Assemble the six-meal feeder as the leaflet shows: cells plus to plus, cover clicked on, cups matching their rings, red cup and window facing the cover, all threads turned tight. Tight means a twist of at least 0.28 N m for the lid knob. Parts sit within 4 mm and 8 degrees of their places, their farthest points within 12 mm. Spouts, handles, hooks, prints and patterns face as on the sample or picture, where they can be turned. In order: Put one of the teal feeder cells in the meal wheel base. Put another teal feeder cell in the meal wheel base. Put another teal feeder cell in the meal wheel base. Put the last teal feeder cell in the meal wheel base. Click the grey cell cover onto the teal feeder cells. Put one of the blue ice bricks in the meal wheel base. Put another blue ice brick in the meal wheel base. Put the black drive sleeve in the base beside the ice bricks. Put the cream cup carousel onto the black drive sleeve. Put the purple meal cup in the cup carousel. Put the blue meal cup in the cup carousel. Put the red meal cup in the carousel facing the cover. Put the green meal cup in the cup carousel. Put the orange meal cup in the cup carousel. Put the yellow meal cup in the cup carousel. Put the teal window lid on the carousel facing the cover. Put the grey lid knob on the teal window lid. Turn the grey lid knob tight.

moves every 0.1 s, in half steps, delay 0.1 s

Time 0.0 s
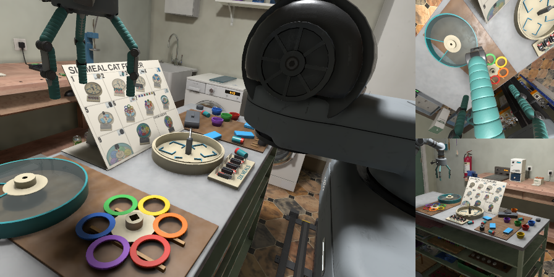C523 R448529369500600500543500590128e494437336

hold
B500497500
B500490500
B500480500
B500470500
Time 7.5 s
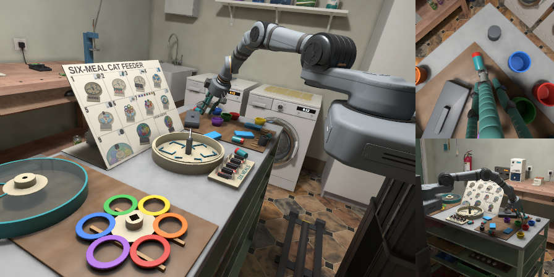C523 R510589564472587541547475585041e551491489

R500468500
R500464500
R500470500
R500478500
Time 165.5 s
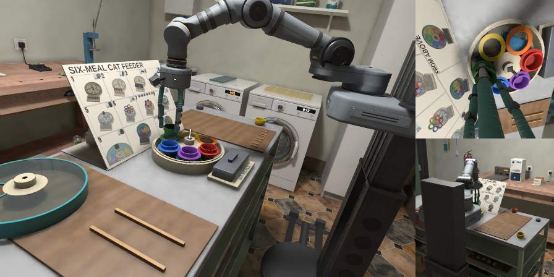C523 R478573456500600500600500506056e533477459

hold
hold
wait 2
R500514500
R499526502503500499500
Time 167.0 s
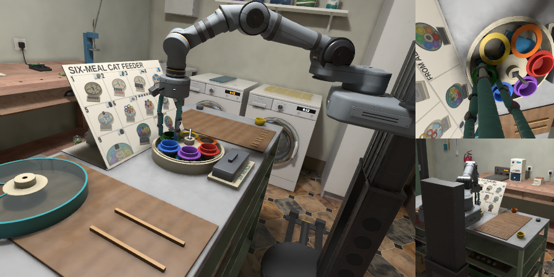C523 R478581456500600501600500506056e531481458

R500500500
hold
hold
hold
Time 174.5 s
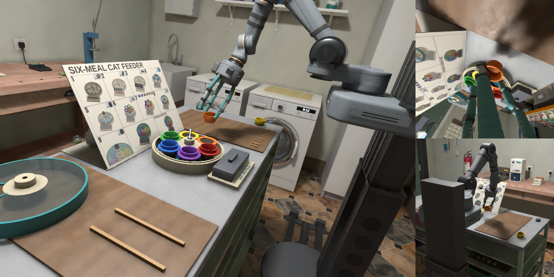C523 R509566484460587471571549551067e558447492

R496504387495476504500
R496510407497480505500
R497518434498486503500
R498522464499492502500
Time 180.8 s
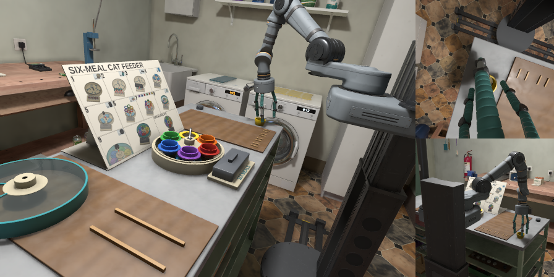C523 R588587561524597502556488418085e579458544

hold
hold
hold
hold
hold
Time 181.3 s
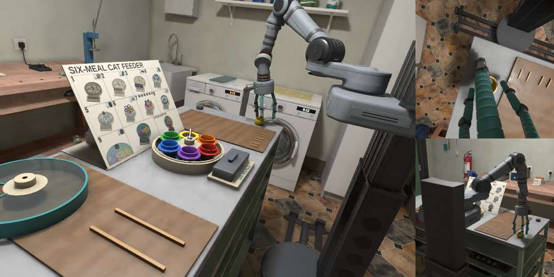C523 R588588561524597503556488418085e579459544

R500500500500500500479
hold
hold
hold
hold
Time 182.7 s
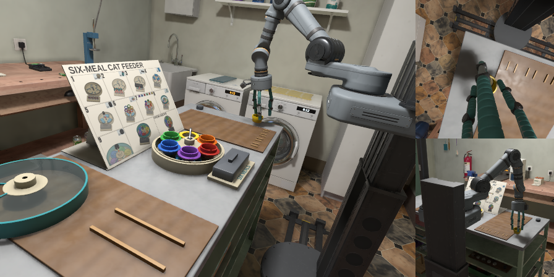C523 R580581553524597503556489418067e575454537

R418486409498502499500
R419486412
R418486414499502502500
R417488411
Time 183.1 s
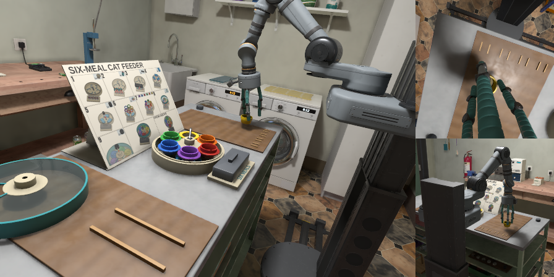C523 R562578533525597503556488418067e562452519

R416488410
R417486411
R418486414497502501500
R418486414
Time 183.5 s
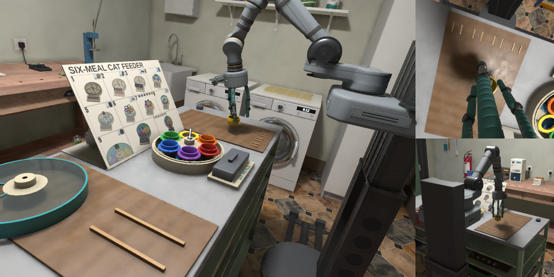C523 R543575513525597503555488417067e552452501

R416486413
R417486411499500502500
R417486411
R419486412
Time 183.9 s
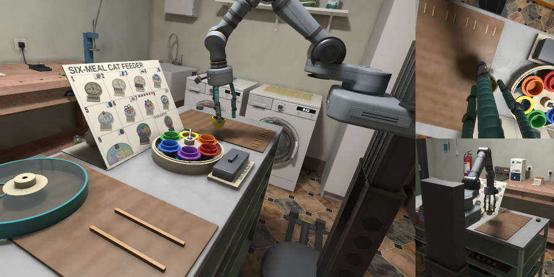C523 R525572494525597502554488417067e545455486

R418486414
R418488414499502502500
R425494422
R439506437
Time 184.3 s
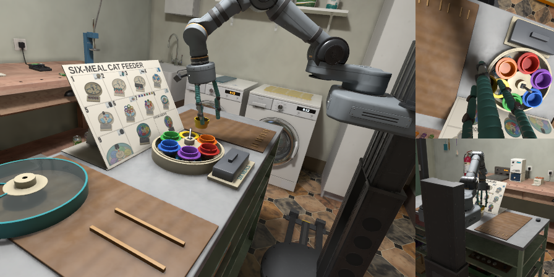C523 R507569475525597502554488417067e538463473

R460514461
R480520482
R493516496
hold
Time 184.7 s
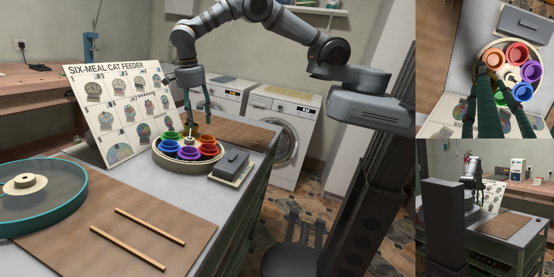C523 R500572467525597502554488417067e534472466

R499502502499500502500
hold
hold
hold
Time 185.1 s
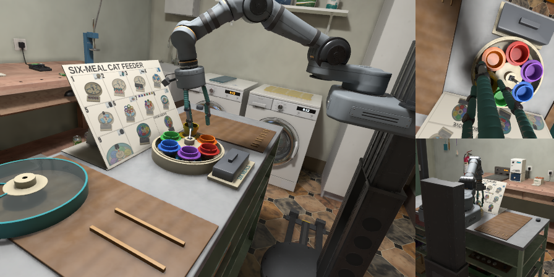C523 R500573467524597501554488417067e534472466

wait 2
R498512499
R494524499
R494528499
R498524499502502501500
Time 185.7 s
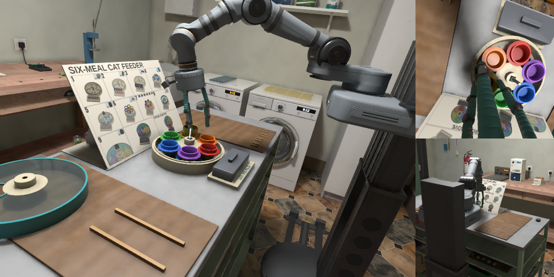C523 R499575467524597501554488417067e533475466

R500518500
R500512500500500500500
R500506500
R499502502
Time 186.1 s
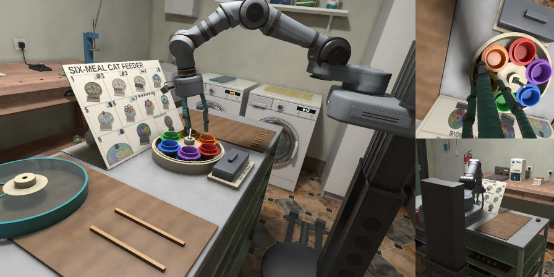C523 R499580467524597502553488416067e532478466

hold
hold
R500500500500500500510
R500500500500500500507
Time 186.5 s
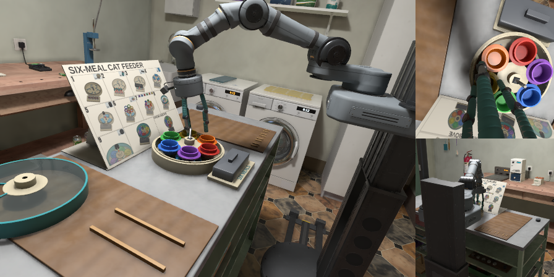C523 R499580467524597502553488416067e532478466

hold
hold
hold
hold
R500482500
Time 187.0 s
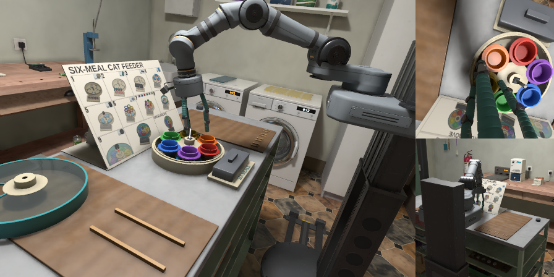C523 R499580467524597502553488416074e532478466

R500462500
R501442498
R501430498
R500438500
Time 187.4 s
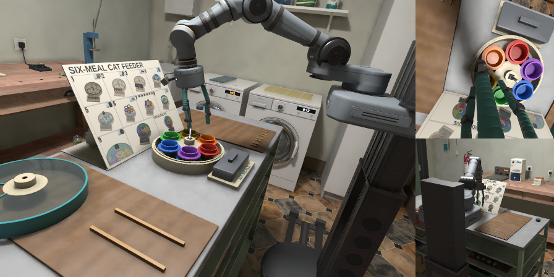C523 R499570467524597502553489416074e533473466

R502452501
R502468501
R500482500
R500492500
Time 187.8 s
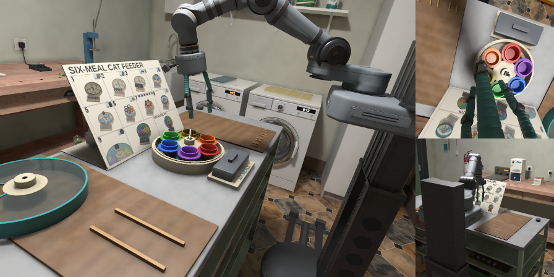C523 R499561467524597502553488416074e536467466

hold
hold
hold
B500504500
B500510500
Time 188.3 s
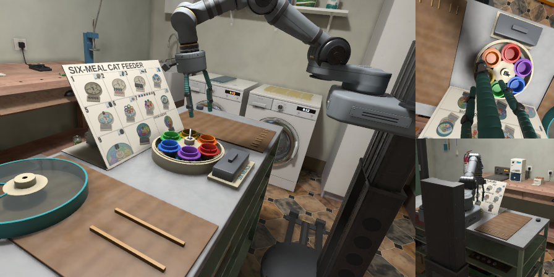C523 R499560467524597502553488416074e536467466

B500518500
B500525500
B501532500
B501538500
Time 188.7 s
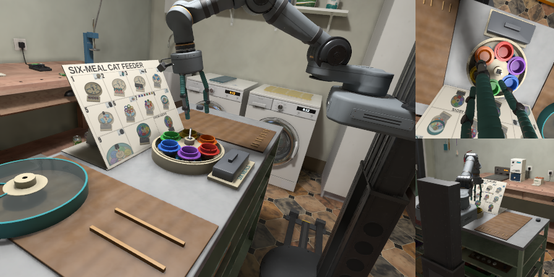C523 R495560459524597502553488416074e533467460

B500544500
R499500497 B501549500
B501554500
B501559500
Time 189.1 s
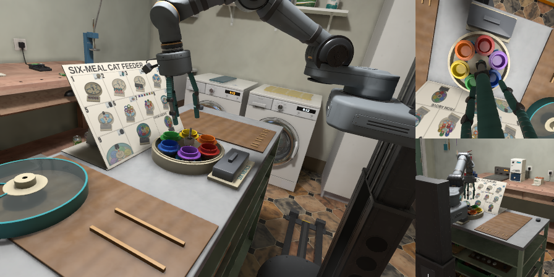C523 R487560441524597502553488416074e525467443

B501562500
B501566500
B502568500
B501570500
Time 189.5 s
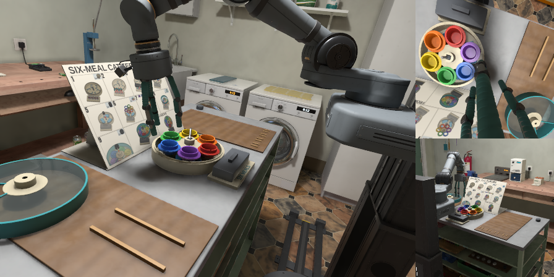C523 R474560415524597502553488416074e513467418

B501571500
B502571500
B501570500
B501569500
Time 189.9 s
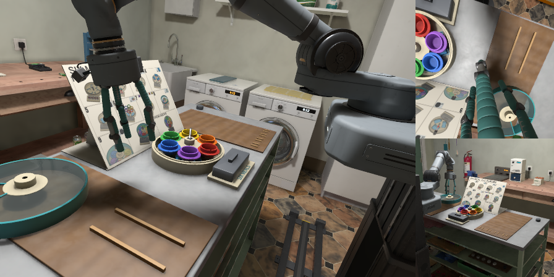C523 R461560387524597502553488416074e500467390

B501567500
B501564500
B501561500
B501557500
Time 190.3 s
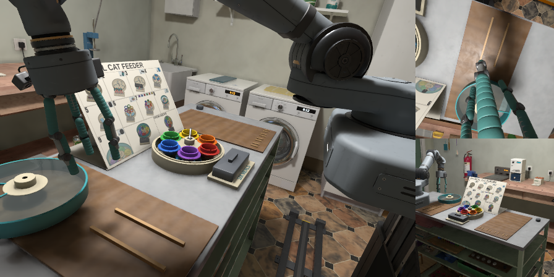C523 R448560360524597502553488416074e487467363

B501552500
B501547500
B501541500
B500535500
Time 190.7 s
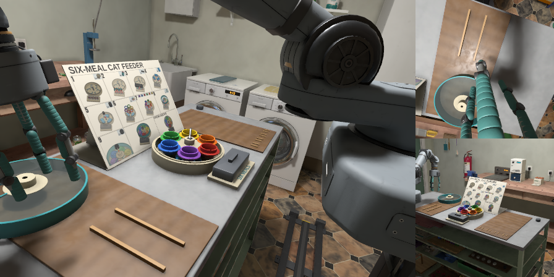C523 R438560340524597502553488416074e477467342

B500528500
B501521500
B501514500
B500507500
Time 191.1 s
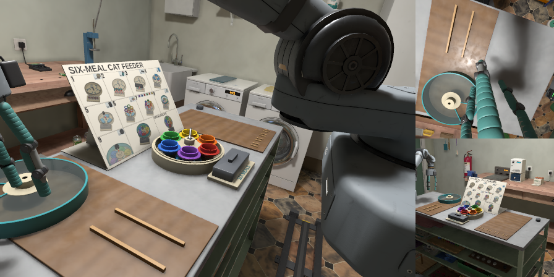C523 R433560330524597502553488416074e471467330

hold
hold
hold
hold
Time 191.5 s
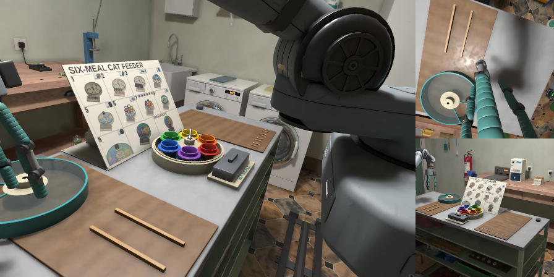C523 R433560329524597502553488416074e470467328

hold
hold
hold
hold
R488506521500502504483
